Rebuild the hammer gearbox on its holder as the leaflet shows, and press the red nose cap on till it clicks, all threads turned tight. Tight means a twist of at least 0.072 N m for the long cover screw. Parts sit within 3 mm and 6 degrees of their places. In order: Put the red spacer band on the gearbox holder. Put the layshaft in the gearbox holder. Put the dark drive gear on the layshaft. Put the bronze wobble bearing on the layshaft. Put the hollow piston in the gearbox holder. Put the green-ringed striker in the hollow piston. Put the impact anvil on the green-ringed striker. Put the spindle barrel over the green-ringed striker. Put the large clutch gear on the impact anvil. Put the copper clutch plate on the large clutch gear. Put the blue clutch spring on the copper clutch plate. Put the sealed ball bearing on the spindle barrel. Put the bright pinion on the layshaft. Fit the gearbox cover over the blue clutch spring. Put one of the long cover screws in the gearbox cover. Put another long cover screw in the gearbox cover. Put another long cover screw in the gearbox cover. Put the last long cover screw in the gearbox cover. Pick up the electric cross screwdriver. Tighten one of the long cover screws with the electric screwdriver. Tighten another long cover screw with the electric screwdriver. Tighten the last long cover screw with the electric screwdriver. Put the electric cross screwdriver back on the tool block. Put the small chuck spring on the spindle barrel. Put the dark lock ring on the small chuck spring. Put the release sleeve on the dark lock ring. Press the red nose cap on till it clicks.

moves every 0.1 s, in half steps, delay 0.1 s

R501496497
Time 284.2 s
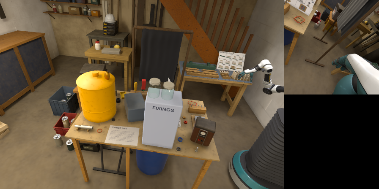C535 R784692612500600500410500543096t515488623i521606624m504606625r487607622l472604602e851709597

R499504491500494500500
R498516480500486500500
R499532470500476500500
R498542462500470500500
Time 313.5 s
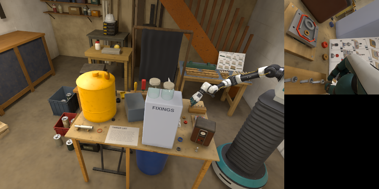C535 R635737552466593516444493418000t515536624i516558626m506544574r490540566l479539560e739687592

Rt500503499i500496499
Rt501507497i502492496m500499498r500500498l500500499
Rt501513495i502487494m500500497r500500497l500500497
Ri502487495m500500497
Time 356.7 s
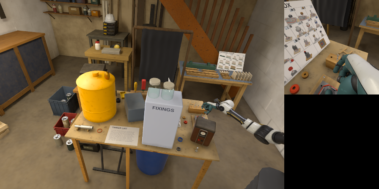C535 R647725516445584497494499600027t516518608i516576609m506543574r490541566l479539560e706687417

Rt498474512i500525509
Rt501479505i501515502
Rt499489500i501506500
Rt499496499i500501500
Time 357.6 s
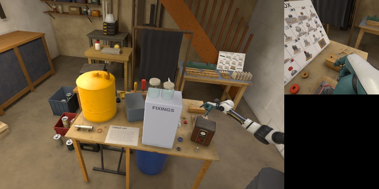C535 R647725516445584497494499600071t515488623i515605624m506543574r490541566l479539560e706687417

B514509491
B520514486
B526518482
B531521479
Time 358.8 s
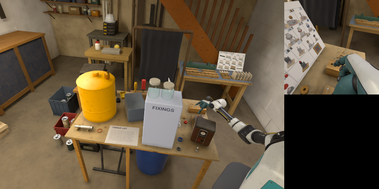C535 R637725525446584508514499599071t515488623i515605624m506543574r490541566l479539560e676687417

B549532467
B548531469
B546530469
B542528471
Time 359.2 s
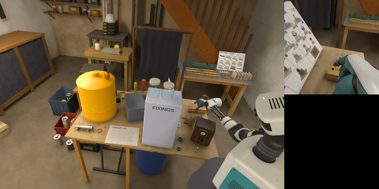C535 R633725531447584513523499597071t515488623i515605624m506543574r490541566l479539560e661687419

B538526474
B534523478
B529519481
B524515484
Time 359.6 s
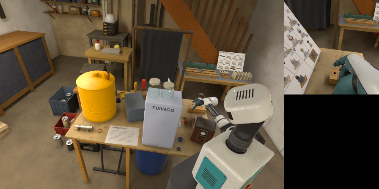C535 R630725536448584517531499595071t515488623i515605624m506543574r490541566l479539560e649687422

B518512488
B512508492
B506504496
hold
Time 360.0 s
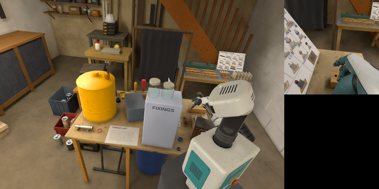C535 R629726538449584519535499594071t515488623i515605624m506543574r490541566l479539560e644687424

hold
hold
hold
hold
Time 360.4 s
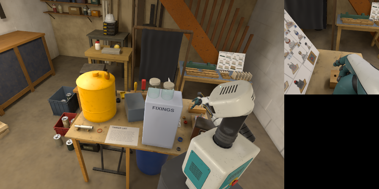C535 R629725538449584520535499594071t515488623i515605624m506543574r490541566l479539560e643687424

hold
hold
hold
hold
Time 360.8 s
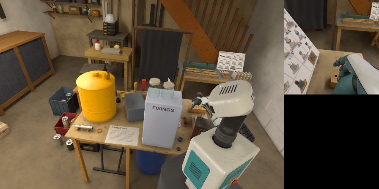C535 R629725538449584519535499594071t515488623i515605624m506543574r490541566l479539560e643687424

hold
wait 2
R493502492501494497500t500502501i500496501
R488510488500486493500t500512501i500483501
R484520484500478488500i500484501
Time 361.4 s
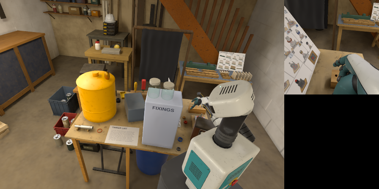C535 R628726538450584518532499595068t516490624i515602625m506543574r490541566l479539560e643687424

R480526482499472487500t500513500i500487500
R477530481499470487500t500511500i500487500
R477530481501468486500t500513500i500488500
R477528481501468486500t500513500i500495500
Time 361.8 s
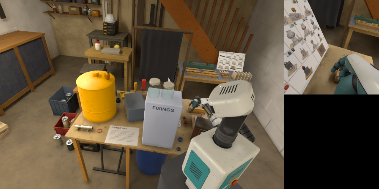C535 R624733534455589508512497599041t516506624i515581625m506543574r490541566l479539560e641687424

R476528479498468485500t500501500i500499500
R474530480498470485500t500504500i501494500m500500499r500500499l500500499
R477528481501470486500i500498500m500501500r500500501l500499500
R476530479501468486500l500499500
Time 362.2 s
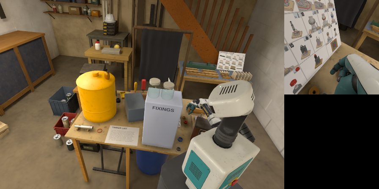C535 R620740530464593498490498599030t515514625i516575625m506543574r490541565l479539559e637687426

R477526481501470486500t500503500i500498500r500499500l501500500
R481522483499476487500t500501500i500501500l500501500
R487514487499484491500m500499500
R492506491500490496500
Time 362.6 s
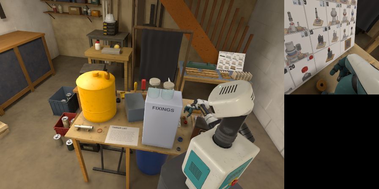C535 R616746527474596493470499595027t515517624i516575625m506544574r490540566l479539559e632687429

Rr500500501
hold
hold
R495510496
R490528494
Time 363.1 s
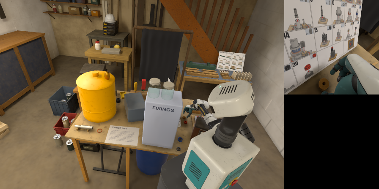C535 R616747526475597492467500595027t515517624i515576625m506543574r490540566l479539560e631686429

R487534494500502500500
R490528494
R495514496
hold
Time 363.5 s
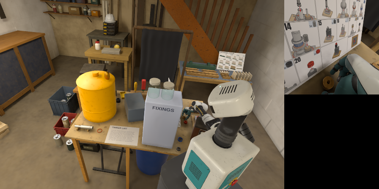C535 R614754526475597492468500595027t515517624i515576625m506543574r490540566l479539560e627686431

R500496496
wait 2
Rt500505500i500495500
hold
Rt500505500
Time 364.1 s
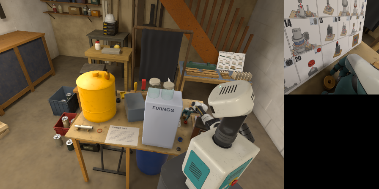C535 R614755526475597492468500595026t516518624i515575625m506543574r490540566l479539560e627685431

Rt499504500i499495500
Rt499504500
Rt500504500i500495500
Rt500505500i500495500
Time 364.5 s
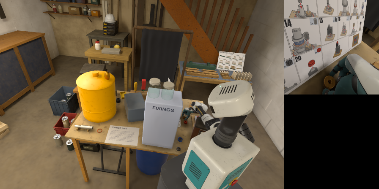C535 R614755526475597492468500595017t515524625i515569625m506543574r490540566l479539560e627685431

Rt500505500i500494500
Rt500501500i500499500
Rt501505498i501494498r500501499l500500499
Rt501511497i502489497m500500497r500500497l500500497
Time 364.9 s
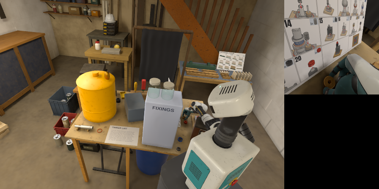C535 R614755526475597492468500595013t515527625i515567626m506543574r490540566l479539560e627685431

Rt501515496i502485496l501500497
R498490497m500500497r500500497
R498480497t501515496m500500497r500500497l501501498
R500472496m500500497r500500497l500500498
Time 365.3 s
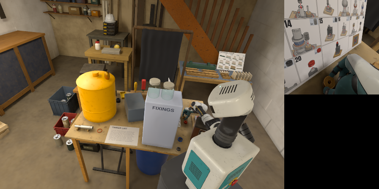C535 R614754526475597492468500595012t515528624i515565625m506543571r490540563l479540557e627686431

R500470496m500500497r500500497l500500498
R500476496i502486496m500500497r500500497l500500498
R500484496
Rm500500497r500501498l500501498
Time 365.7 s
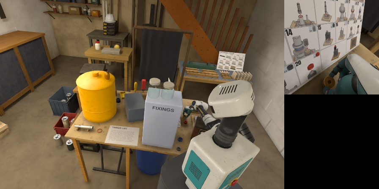C535 R614750526475597492468500595011t515528624i515565625m506543567r490540559l479540554e629687429

hold
hold
Rm500501498r499501498l500501498
R501492497
R504472495500506500500
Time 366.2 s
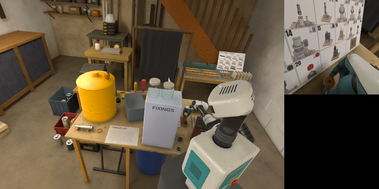C535 R614750526475597492468500595012t515528624i515565625m506544563r490541557l478541551e630687429

R510448494500512500500m500501500r500502499
R517422490500518500500
R522404487500522500500
R535400484500524500500
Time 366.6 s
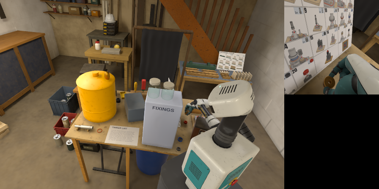C535 R617738525475597494478500598012t515528624i515565625m506545563r490543556l478542551e636690425

R547410481500526500500
R569434475500528500500
R585464468498528501500
R595490464498528501500
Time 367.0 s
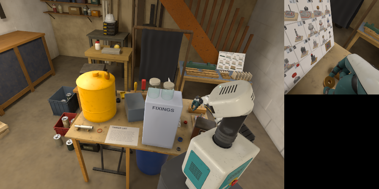C535 R628723522474597500497500600012t515528624i515565625m506545563r490543556l478542550e651687419

R590506467500524500500
R572518473500520500500
R549520480500514500500
R523514488500508500500
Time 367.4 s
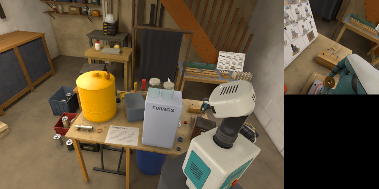C535 R646725516474597504514500599012t515528624i515565625m506545563r490543556l478542550e668679410

R509504495
hold
hold
hold
hold
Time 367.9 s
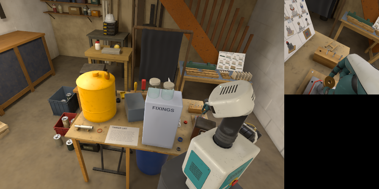C535 R648727515475597504516500599012t515528624i515565625m506545563r490543556l478542550e670678408

hold
R496496500
hold
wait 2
R497500499502500499500
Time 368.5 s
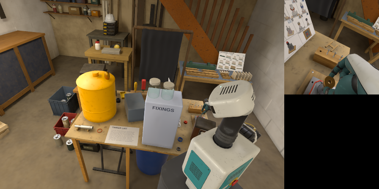C535 R648727516475597504516500599012t515528624i515565625m506545563r490543556l478542550e670679409

R497504499504498500500
R497506499503492501500
R499506498500486500500
R497502499500482500500
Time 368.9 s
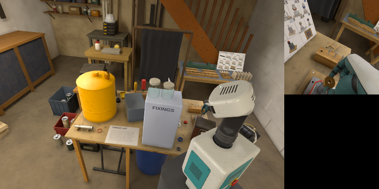C535 R647728516474597504512499599012t515528624i515565625m506545563r490543556l478542550e669679408

R497502499500480500500
R499500498500480500500
R499498498500482500500
R499498498502482499500
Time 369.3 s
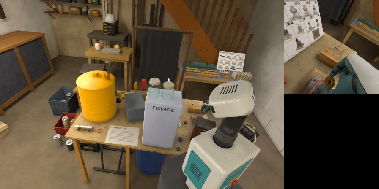C535 R647730516474597501498499600012t515528624i515565625m506545563r490543556l478542550e669679410

R499500498502482499500
R499500498500480500500
R496500498500482500500
R496498498500488500500
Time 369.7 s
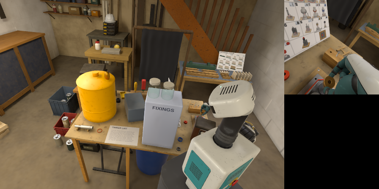C535 R647730516474597497484499599012t515528624i515565625m506545563r490543556l478542550e668678412

R498498497500496500500
hold
hold
hold
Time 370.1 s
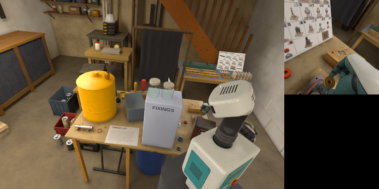C535 R647731516474597497481498598012t515528624i515565625m506545563r490543556l478542550e667678413

hold
R499508498
R497522499
R496530498
R499530498
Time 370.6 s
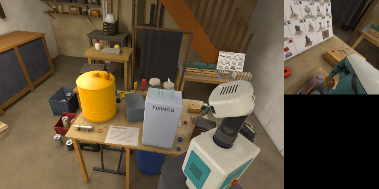C535 R647733516474597497481498598012t515528624i515565625m506545563r490543556l478542550e666679413

R499530498
R499526498
R496514498
hold
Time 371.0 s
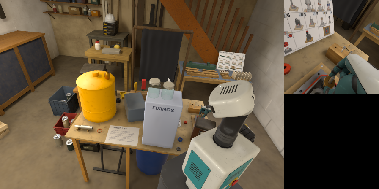C535 R647740516474597497481498598012t515528624i515565625m506545563r490543556l478542550e662682414

hold
Rt501511497i501489497
Rt500504499i500496499
Rt500499500i500501500
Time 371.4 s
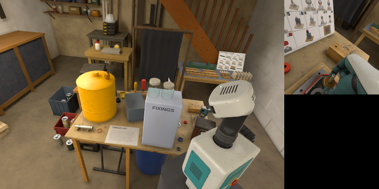C535 R647741516474597497481498598012t515528624i515566625m506545563r490543556l478542550e661683414

Rt500497500i500503500
Rt500495500i500505500
Rt500492500i500508500m500498503r500498504l500499504
Rt500494500i500506500m500500506r500499503l500499503
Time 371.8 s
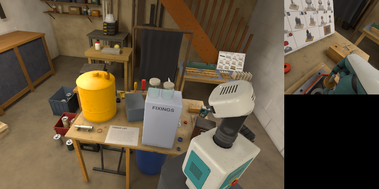C535 R647741516474597497481498598017t515524624i515569625m506545563r490543556l478542550e661683414

Rt500497500m500500506r500498506l501498505
Rm500500506l500499502
Rm500499505
R499492498m500499504r500500502l500500502
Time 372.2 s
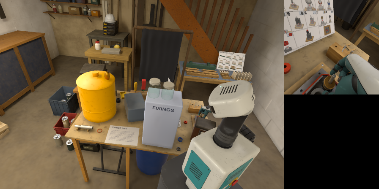C535 R647741516474597497481498598025t515519624i515575625m506544570r490540562l478540555e661683414

R499474498r500500502
R499450498i500499500r500500502
R498428497r500500502l501500502
R498416497r500500502
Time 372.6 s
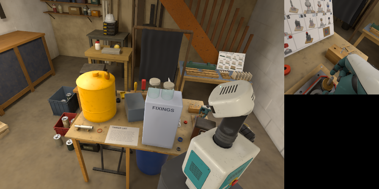C535 R647737516474597497481498598025t515519624i515575626m506543574r490540564l478540557e664681414

R496402498500502496500
R494396501499506491500l500500501
R492390502500506488500
R490390503498506489500
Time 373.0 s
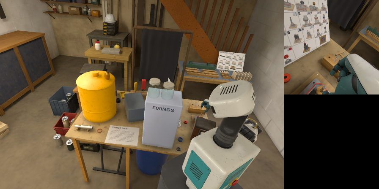C535 R647718516478597497483499599025t515519624i515574626m506543574r490540566l479540559e672671413

R490390503497508488500
R490390503499508487500
R492390502499508487500
R492390502498506489500
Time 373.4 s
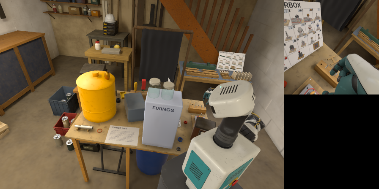C535 R646696517486599498488501599025t515519624i515574626m506543574r490540566l479539559e673664417

R490394503498506489500
R490392503499506487500
R490392503499508487500
R490394503499508487500
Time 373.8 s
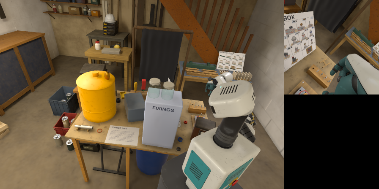C535 R645674518494600498494502600025t515519624i515574626m506543574r490540566l479539559e663664426

R490392503499506487500
R490392503499506487500
R490394503499508487500
R491396501499508487500
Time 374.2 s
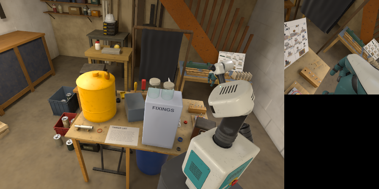C535 R644652520503600497499503600025t515519624i515574626m506543574r490540566l479539559e644659440

R491412501497506488500
R495434499498502489500
R497464499
R501486497501500497500
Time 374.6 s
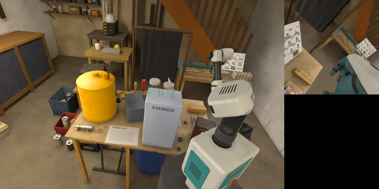C535 R642634520510599496504504600025t515519624i515574626m506543574r490540566l479539559e628645449

hold
hold
hold
Rt500499500i500502500m500500501
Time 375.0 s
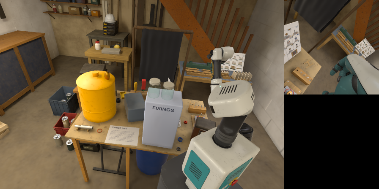C535 R643633521511599496504504600025t515519624i515574626m506543574r490540566l479539559e627644449

Rt500493501i501510501m499501511
R498496497t500482501i502519501m498515535
Rt500474500i505523500m499537547
Rt501476498i506519498m499558537
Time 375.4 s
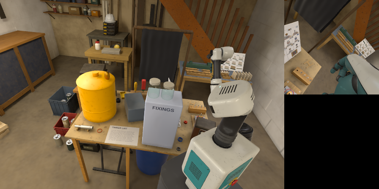C535 R642633521511599496504504600038t515511625i516585627m505544589r490540566l479539559e627644449

Ri506512498m501542517
Rm502527501
Rm502511499
Rm501507499
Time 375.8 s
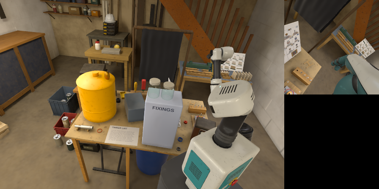C535 R642633521511599496504504600096t515488623i523604625m506600626r490540566l479539559e627644449

hold
B500501499
B502505496
B504512489
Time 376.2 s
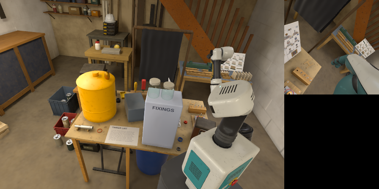C535 R643633521511599496504504600096t516488623i523605624m507606625r490540566l479539559e627644449

B506520481
B509527475
B511535469
B514542462
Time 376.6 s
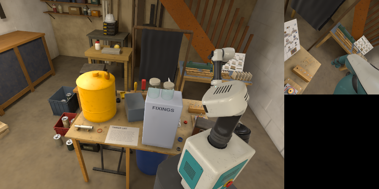C535 R644633516511599495509504600096t516488623i523606624m507606625r490540566l479539559e623644445

B516547457
B518551452
B520556447
B521560444
